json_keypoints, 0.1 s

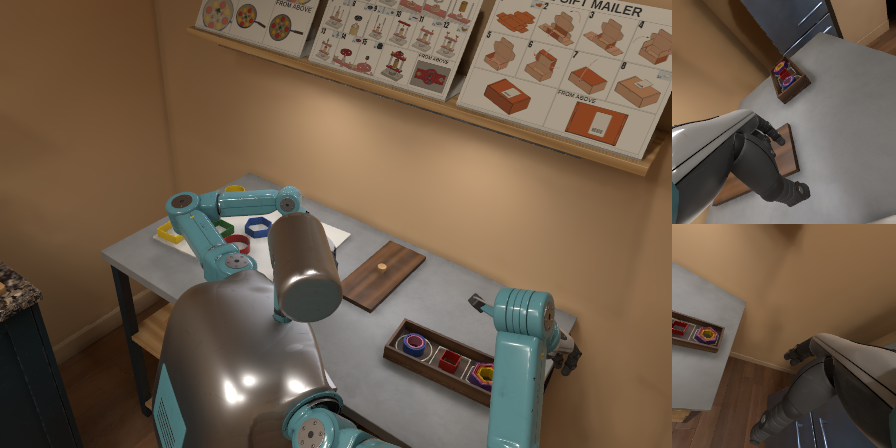R 436 -363 390, 0 0 -100, 100 0 0, 96, tips 15 -12 123, 21 106 124, 4 106 125. L 390 348 102, 1 0 -100, -67 74 -1, 45, tips 15 -6 124, 15 -87 125, 7 -44 74. Base. Camera -190 -759 1110, 40 72 -56, 89 -45 6
{"right": {"points": [436.1, -362.7, 509.6, 377.7, -362.6, 389.8, 493.7, -362.6, 389.4], "thumb": [15.0, -12.0, 123.1], "index": [21.2, 105.6, 124.3], "middle": [4.0, 106.3, 125.3]}, "left": {"points": [388.8, 347.6, 221.7, 368.3, 371.6, 101.5, 411.9, 323.5, 102.0], "thumb": [15.4, -5.6, 124.0], "index": [14.9, -87.2, 125.2], "middle": [6.6, -43.8, 73.9]}, "base": [0.0, 0.0, 0.000]}

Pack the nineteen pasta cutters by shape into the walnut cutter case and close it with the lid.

{"right": {"points": [436.4, -362.7, 509.5, 378.0, -362.7, 389.7, 494.0, -362.7, 389.4]}, "left": {"points": [353.4, 392.0, 220.1, 331.1, 415.5, 100.1, 375.8, 368.7, 100.1], "index": [14.9, -87.4, 125.2], "middle": [6.6, -43.9, 73.6]}}
